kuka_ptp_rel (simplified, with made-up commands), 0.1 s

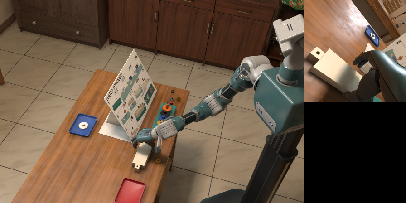R joints 8 22 -17 100 -12 -86 53, 503 -269 59, -9 -13 -99, 79 -62 1, 70, tips 15 4 124, 24 89 125, 6 89 125, -10 41 60, -22 40 54. Torso joints 804. Base. Camera 969 752 1481, -31 -64 -70, -92 38 6

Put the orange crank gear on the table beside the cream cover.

PTP_REL {A1 -3.20, A2 2.92, A3 2.43, A4 3.48, A5 3.50, A6 1.30, A7 -2.11}
GRIP(70.5)
SET_ring({ring_x 0.1, ring_y 1.9, ring_z -0.3})
